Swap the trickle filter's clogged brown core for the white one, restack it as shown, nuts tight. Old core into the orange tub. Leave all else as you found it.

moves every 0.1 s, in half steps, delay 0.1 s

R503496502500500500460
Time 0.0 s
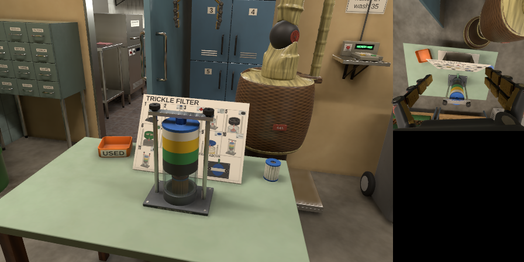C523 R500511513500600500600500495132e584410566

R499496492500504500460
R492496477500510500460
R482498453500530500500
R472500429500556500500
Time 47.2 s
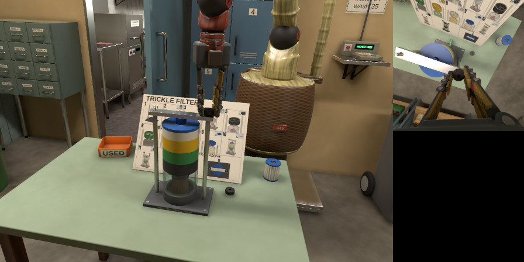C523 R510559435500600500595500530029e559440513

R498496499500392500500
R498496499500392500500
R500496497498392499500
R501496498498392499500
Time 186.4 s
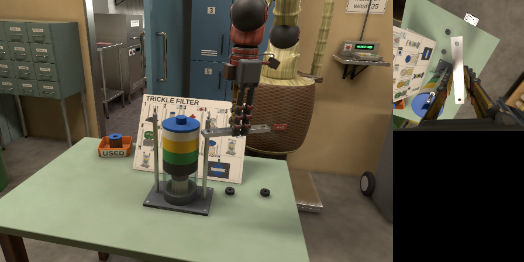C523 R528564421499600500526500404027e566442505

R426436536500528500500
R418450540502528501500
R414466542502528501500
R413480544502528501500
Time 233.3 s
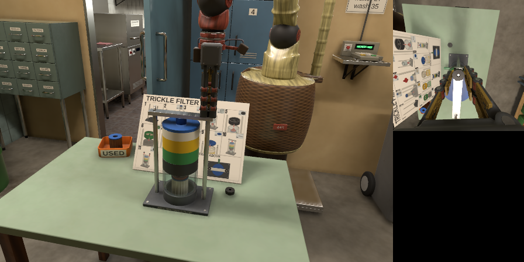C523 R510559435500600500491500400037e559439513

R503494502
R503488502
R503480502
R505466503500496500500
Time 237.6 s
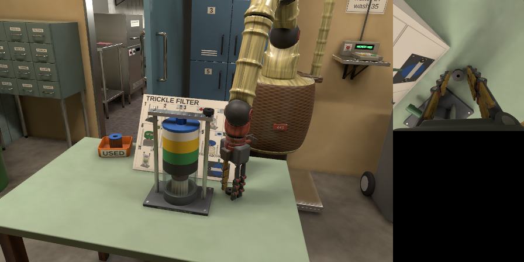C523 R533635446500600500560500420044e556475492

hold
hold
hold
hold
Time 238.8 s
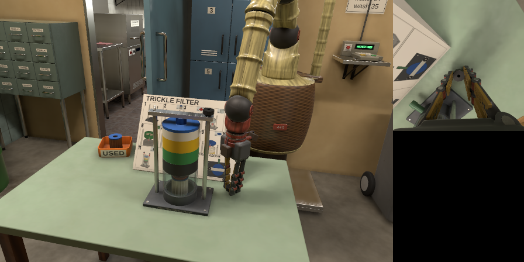C523 R533631446500600500560500420029e557472494

hold
hold
R502478501500496500500
R500456503499492502500
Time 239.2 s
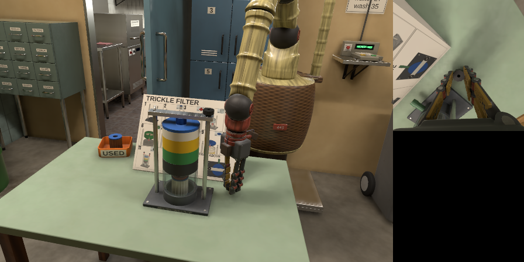C523 R533631446500600500560500420029e557471494

R499426502499480502500
R500404503500466500500
R498390499501448498500
R497388500503434500500
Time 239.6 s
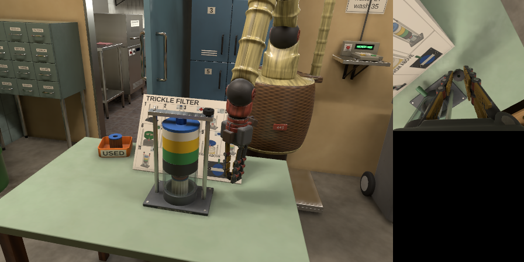C523 R533617446499600499572500430029e559460499

R493388500503426500500
R491386499503420500500
R490388500501416498500
R487386501501416498500
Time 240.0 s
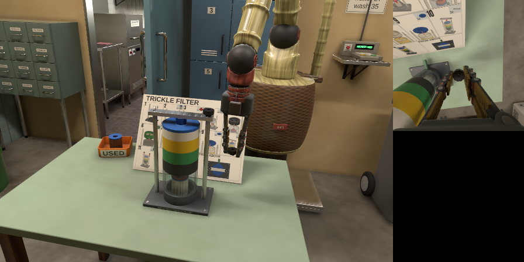C523 R531593446499600500597500477029e563445509

R483388500503418500500
R478388499502418501500
R472390498500418500500
R465392497501418498500
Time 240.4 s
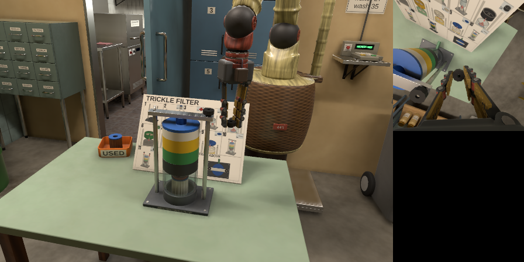C523 R527569446500600500592501539029e567434518

R455398498503416500500
R445404495502416501500
R430418495500418500500
R416436494500418500500
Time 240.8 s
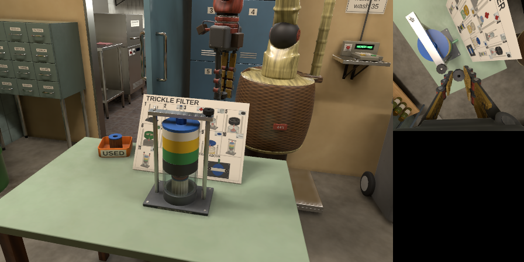C523 R518547445500600500552500585029e566429524

R401464494502418501500
R393486493502418501500
R391504494500422500500
R395514497499428502500
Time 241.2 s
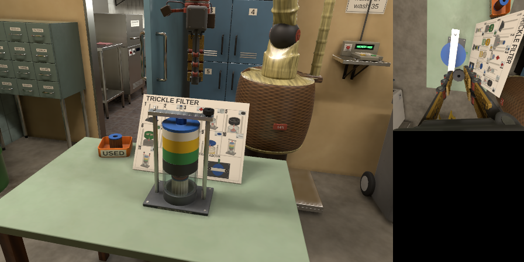C523 R497538444500600501492499600029e556433521

R402528497498440503500
R416540497499454502500
R447550499499470502500
R476552500498484503500
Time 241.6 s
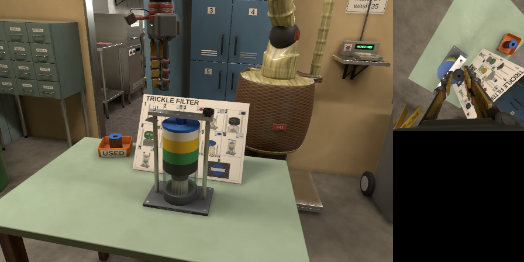C523 R475544442501600501449500586029e543444516

R496538502
R505520503499500502500
hold
hold
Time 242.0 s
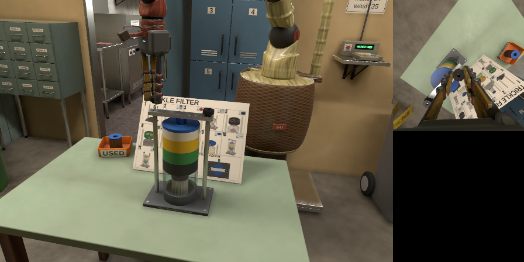C523 R471553442500600500443500582029e540448514

hold
R502498501
hold
hold
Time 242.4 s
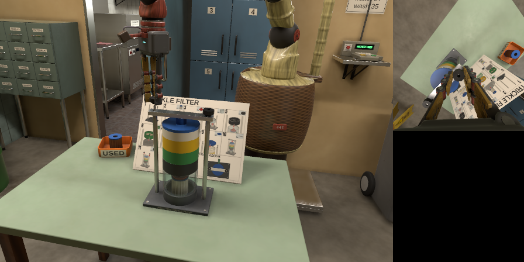C523 R471554442500600500443500582029e539448514

R503496502
hold
hold
R500504503
R499510504
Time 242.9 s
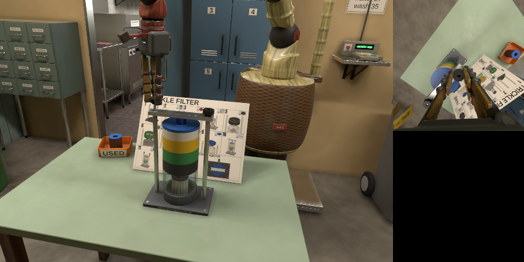C523 R471554442500600500443500582029e539448514

R501514506
R502512504
R503510502
R503508502500504500500
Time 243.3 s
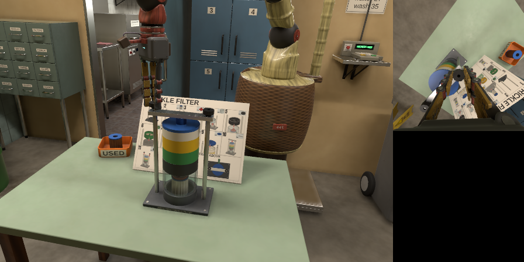C523 R471558442500600500443500582029e539449513

R502506504500530500500
R502506504500560500500
R502506504502584501500
R502506504502600501500
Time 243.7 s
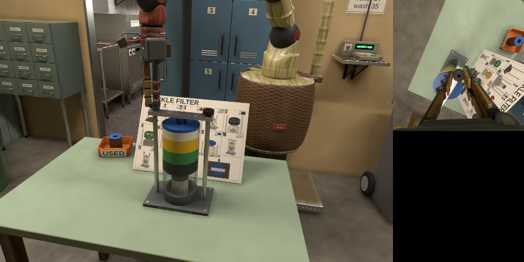C523 R471558442500600500470500596029e538450513

R502506504500608500500
R502506504500610500500
R502506504500610500500
R502506504500610500500
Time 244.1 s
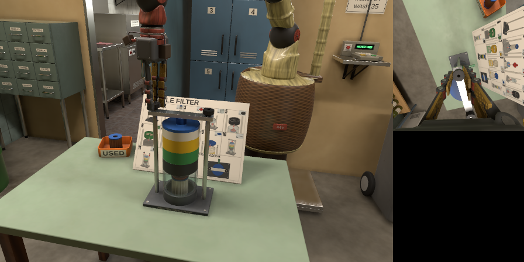C523 R471558442500600500548500588029e538450513

R502506504500610500500
R502506504500610500500
R500506503500610500500
R500506503500612500500
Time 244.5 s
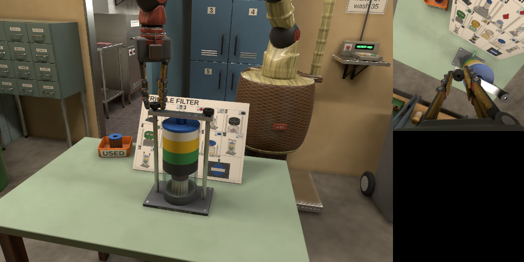C523 R471558443500600500597500525029e538450513

R500506503499612502500
R500506503500610500500
R500506503500610500500
R500506503500610503500
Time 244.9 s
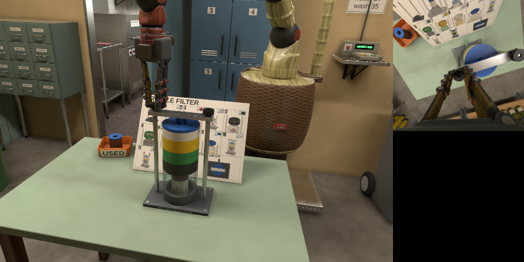C523 R471558443500600500584500445029e538450513

R500506503500610503500
R500506503499610502500
R500506503499610502500
R500506503499610502500
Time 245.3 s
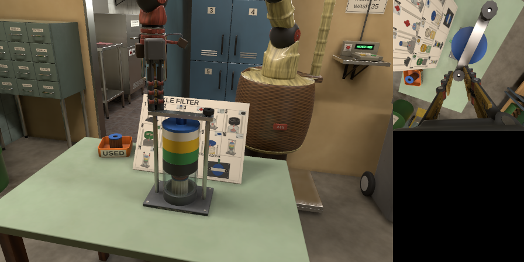C523 R471558443500600500517500401029e538450513

R502506504499610502500
R502506504499610502500
R502506504502610501500
R502506504502610501500
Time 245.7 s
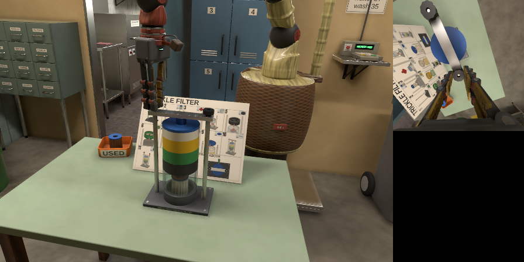C523 R471558442500600500439500421029e538450513

R502506504499610502500
R501506506499610502500
R502506504502610501500
R502506504502608501500
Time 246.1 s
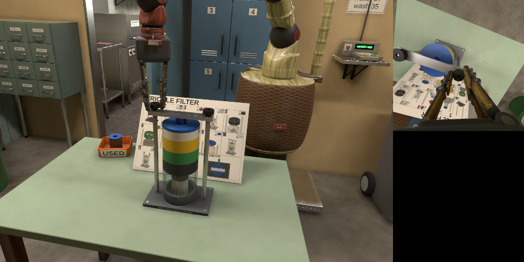C523 R471558442500600499400500490029e538450513

R502506504502596501500
R502506504502576501500
R502506504502544501500
hold
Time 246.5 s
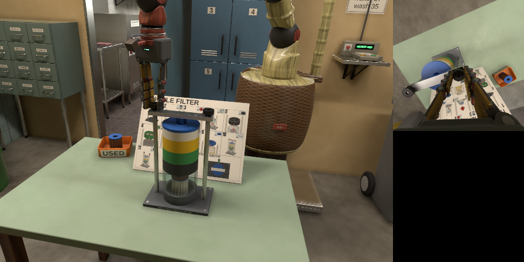C523 R471558442500600500414500551029e538450513

hold
hold
R504506505502502501511
hold
R502506504502502501500
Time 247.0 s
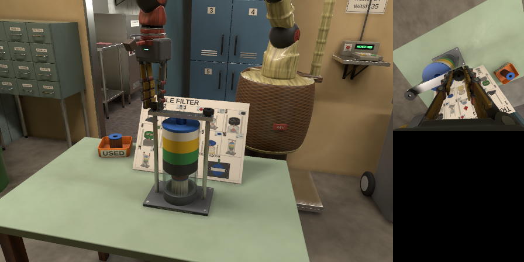C523 R471558442500600500416500554029e538450513

R502504504502498501500
R502504504502474501500
R503498502499446502500
R505492503499420502500
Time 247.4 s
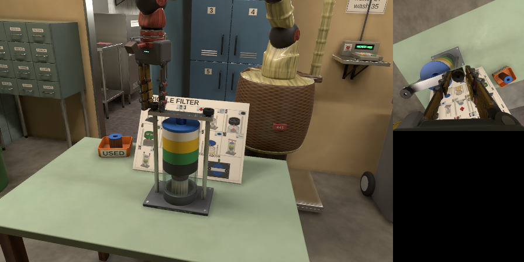C523 R471559442500600500409500542040e538451513

R504492505500404500500
R503492502500400500500
R502496501500398500500
R503496502500398500500
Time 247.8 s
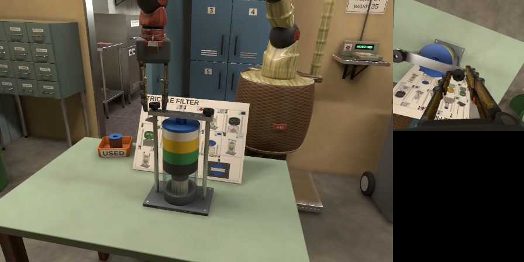C523 R471559442500600500404500473040e539450513

R502494504500398500500
R502492504500398500500
R502494504501398498500
R500496503501398498500
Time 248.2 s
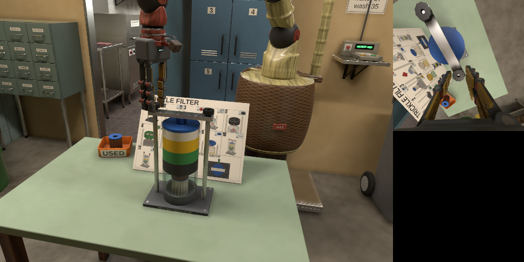C523 R471558442500600500450500413040e539449513

R500498503500398500500
R500496503500398500500
R503494502500398500500
R502494501500398500500
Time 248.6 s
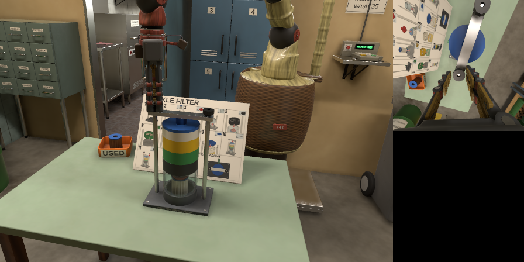C523 R471558443500600500525500403040e538450513

R502496501500398500500
R502498501500398500500
R503498502500398500500
R503496502500396500500
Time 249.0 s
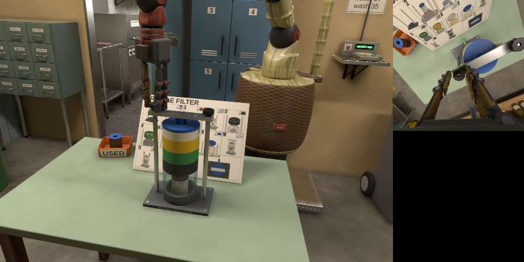C523 R471559442500600500586500449040e538450513

R502494501500396500500
R502496501500398500500
R503496502500398500500
R503496502500398500500
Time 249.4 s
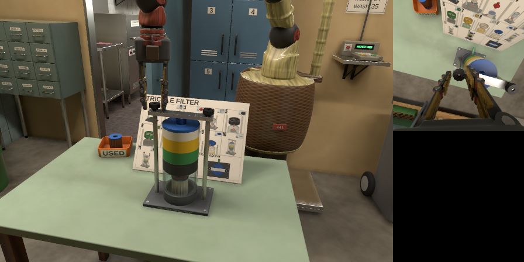C523 R471558442500600500597500524040e538450513

R503496502500398500500
R503496502500398500500
R503496502500398500500
R503496502500398500500
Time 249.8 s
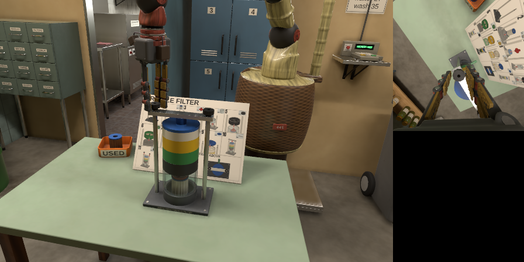C523 R471558442500600500553500585040e538450513

R503496502500400500500
R503496502500414500500
R503496502500432500500
R503496502500460500500
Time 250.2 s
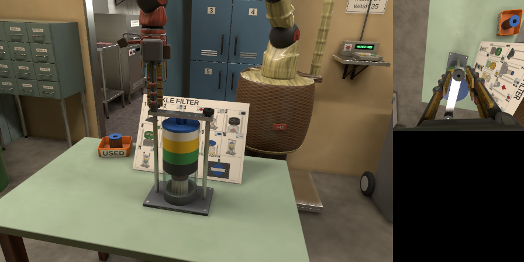C523 R471559442500600500486500599040e539450513

hold
hold
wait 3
R502494504
hold
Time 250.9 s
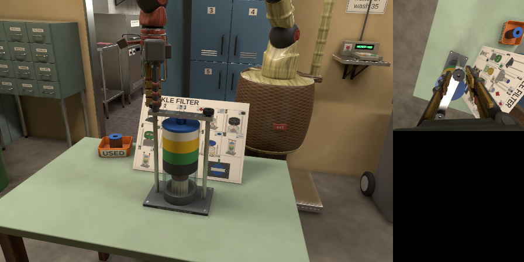C523 R471559442500600500475500597040e539450513

hold
hold
R502496501500500500480
R502496501500502500500
hold
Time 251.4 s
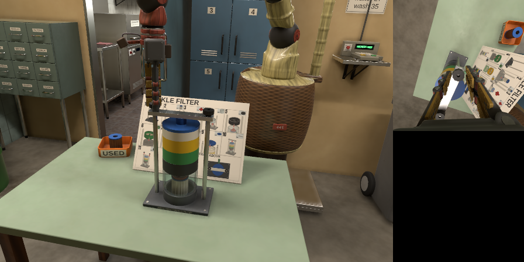C523 R471558442500600500475500597040e539450513

R503496502500506500500
R503496502500532500500
R503496502499560502500
R500496503499584502500
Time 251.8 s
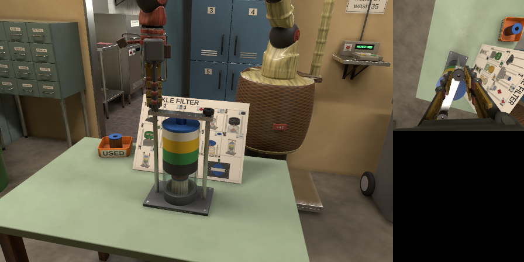C523 R471558442500600500486500599030e538450513

R500496503500602500500
R500496503500608500500
R500496503499610502500
R502496504499610502500
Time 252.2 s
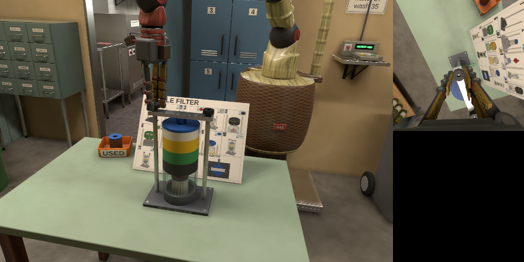C523 R471558442500600500555500584029e538450513

R502496504499610502500
R502496504499610502500
R502496504499608502500
R502496504499608502500
